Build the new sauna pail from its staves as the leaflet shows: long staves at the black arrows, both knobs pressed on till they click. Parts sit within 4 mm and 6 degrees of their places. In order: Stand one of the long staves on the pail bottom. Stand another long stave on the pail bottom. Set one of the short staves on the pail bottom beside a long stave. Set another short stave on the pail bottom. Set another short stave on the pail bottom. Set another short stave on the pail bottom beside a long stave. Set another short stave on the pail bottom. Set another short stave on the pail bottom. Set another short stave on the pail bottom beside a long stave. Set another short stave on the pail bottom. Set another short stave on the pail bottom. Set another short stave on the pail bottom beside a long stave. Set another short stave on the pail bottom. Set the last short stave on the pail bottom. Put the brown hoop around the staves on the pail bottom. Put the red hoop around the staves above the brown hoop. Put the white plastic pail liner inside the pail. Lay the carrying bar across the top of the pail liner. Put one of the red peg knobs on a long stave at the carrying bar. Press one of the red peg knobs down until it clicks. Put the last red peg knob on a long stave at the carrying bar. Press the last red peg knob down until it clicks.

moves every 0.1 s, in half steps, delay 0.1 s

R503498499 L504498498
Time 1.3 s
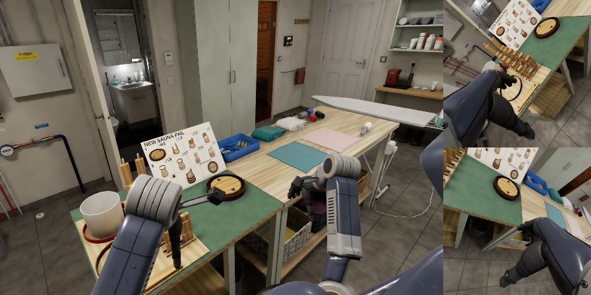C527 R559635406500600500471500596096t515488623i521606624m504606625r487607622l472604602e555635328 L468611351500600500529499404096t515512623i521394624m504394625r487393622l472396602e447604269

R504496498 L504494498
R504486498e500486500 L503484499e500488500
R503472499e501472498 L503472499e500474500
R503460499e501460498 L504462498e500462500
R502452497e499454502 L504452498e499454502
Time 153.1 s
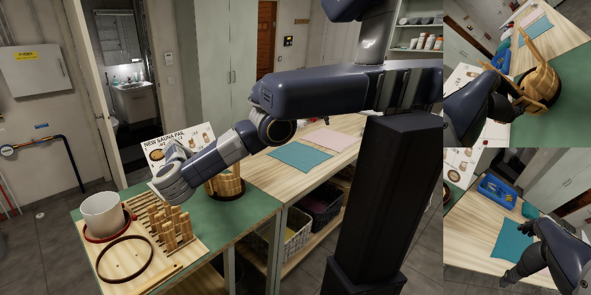C527 R609605524500600500451500587096t515488623i521606624m504606625r487607622l472604602e683592469 L476651485511598515442519421002t515466624i516443626m506455563r490458556l478458551e466593383

L508502498
hold
hold
hold
hold
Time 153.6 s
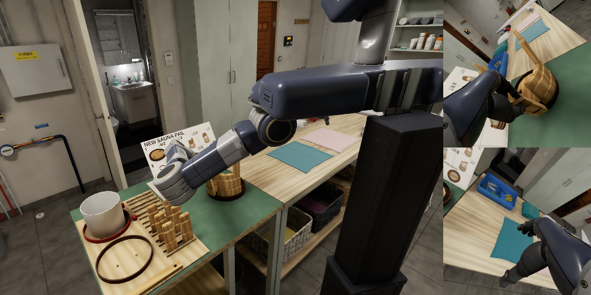C527 R609605524500600500451500587096t515488623i521606624m504606625r487607622l472604602e683592469 L478651485512598515440520423002t515466624i516443625m506455563r490458556l478458551e466594384

hold
hold
hold
L510500511501498503500
L518502523500498504500
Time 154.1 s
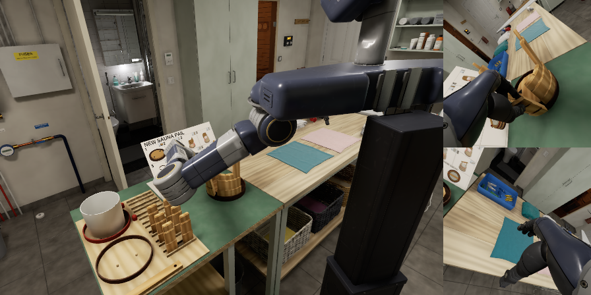C527 R609605524500600500451500587096t515488623i521606624m504606625r487607622l472604602e683592469 L478651485512598515440519422002t515466624i516443626m506455563r490458556l478458551e466594384

L523504527
L523504524
L515506514e497498517
L505506503
L501504498502500501500
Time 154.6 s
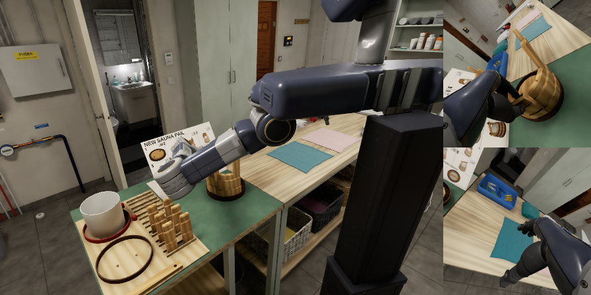C527 R609605524500600500451500587096t515488623i521606624m504606625r487607622l472604602e683592469 L482653491510598515440518422002t515466624i516443626m506455563r490458556l478458551e465594389

L500502496
L497502493
L496502491
L495502490
L496502491t502490497i501508498r500499500
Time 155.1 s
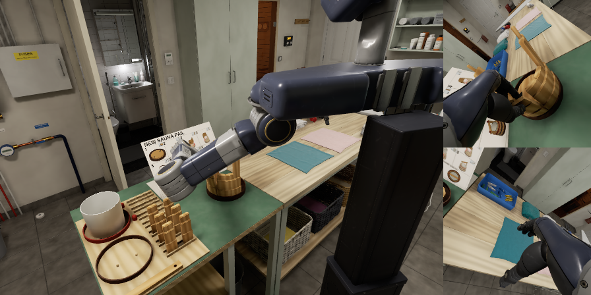C527 R609605524500600500451500587096t515488623i521606624m504606625r487607622l472604602e683592469 L482654490510598515440518422002t515466624i516443626m506455563r490458556l478458551e465595389

L499502497496500502500
L507502504494500506500
L513502513490500508500
L518502521485500512500
L519502522484500514500
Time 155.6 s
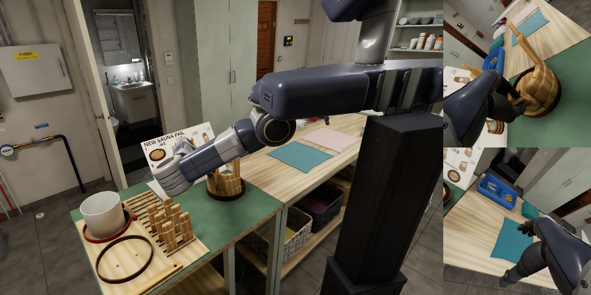C527 R609605524500600500451500587096t515488623i521606624m504606625r487607622l472604602e683592469 L483656491505599509439511421002t516465624i516443626m506455563r490457556l478458551e464593391

L519504519485500512500
L512502510
L503498502498498503500
L499498497
hold
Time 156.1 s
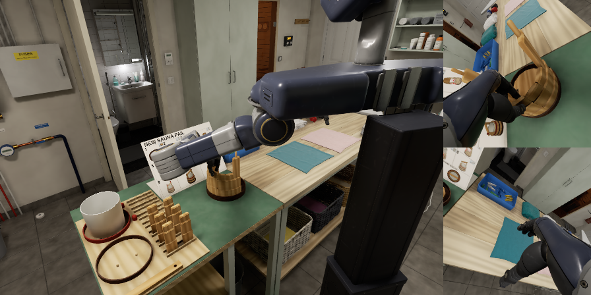C527 R609605524500600500451500587096t515488623i521606624m504606625r487607622l472604602e683592469 L485656495498600500439499421002t516465624i516443626m506455563r490457556l478458551e461586401

hold
hold
L504504498500502500500
L506508499e499500509
L504510498
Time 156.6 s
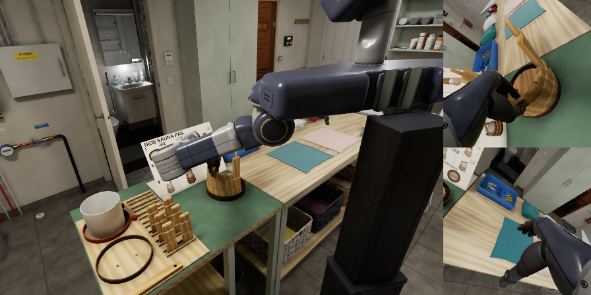C527 R609605524500600500451500587096t515488623i521606624m504606625r487607622l472604602e683592469 L486657495498600500439499421002t516465624i516443626m506455563r490457556l478458551e461587401

L502508497t501493498i501507498
Lt500498499i500502499
L502504497499502502500t500501500i500499500
Lt500502500i500498500
Lt500503500i499497500
